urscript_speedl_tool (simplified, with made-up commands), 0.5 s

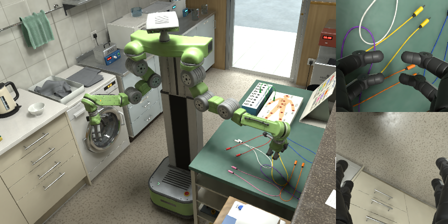R -557 1199 1530, 4 100 0, 1 0 -100, 126, tips 18 -74 147, 18 74 147, -18 74 147, -18 -74 147. L 497 1192 1230, 14 93 34, 72 -33 61, 22, tips 18 19 131, 18 -19 131, -18 -19 130, -18 19 131. Base. Camera 2111, -5 57 82, 100 9 0

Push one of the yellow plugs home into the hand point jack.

right: speedl(in_tool([0.000, 0.000, 0.000, 0.00, 0.00, 0.00]), a=5)
right: rq_move(0)
right: set_thumb([0.000, 0.000, 0.000])
right: set_index([0.000, 0.000, 0.000])
right: set_middle([0.000, 0.000, 0.000])
right: set_ring([0.000, 0.000, 0.000])
left: speedl(in_tool([0.004, 0.022, 0.017, -0.02, 0.01, -0.28]), a=5)
left: rq_move(211)
left: set_thumb([0.000, 0.000, 0.000])
left: set_index([0.000, 0.000, 0.000])
left: set_middle([0.000, 0.000, 0.000])
left: set_ring([0.000, 0.000, 0.000])
set_base([0.000, 0.000, 0.000])
